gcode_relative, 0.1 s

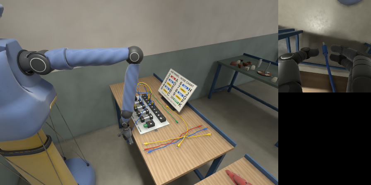R -3 -717 773, 2 -5 -100, 90 43 0, 30, tips 0 -27 159, 15 25 160, -15 26 161. Base. Camera -796 -773 1847, 82 -6 -57, -8 -100 -2

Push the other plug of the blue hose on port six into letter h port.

G91 G1 X0.0 Y0.0 Z0.0 A0.0 B0.0 C0.0 S24.3
M100 (thumb) 0.0 3.9 0.0
M100 (index) 0.0 -5.5 -0.2
M100 (middle) 0.0 -4.3 0.1
